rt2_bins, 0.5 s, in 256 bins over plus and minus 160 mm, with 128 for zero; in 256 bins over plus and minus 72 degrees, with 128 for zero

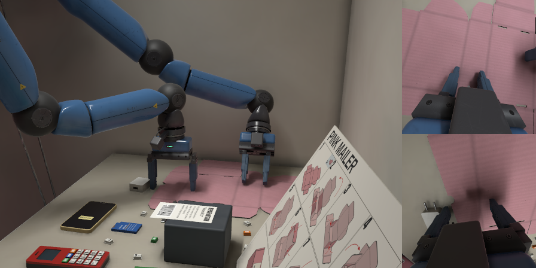R 447 97 814, 4 0 -100, 100 1 4, 94. L 650 177 821, 1 -58 -81, -100 -1 0, 45. Base. Camera 705 -1027 1233, -16 96 -24, 98 17 3

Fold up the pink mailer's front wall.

0 138 128 125 128 127 128 0 128 128 126 128 128 128 134 128 128 128
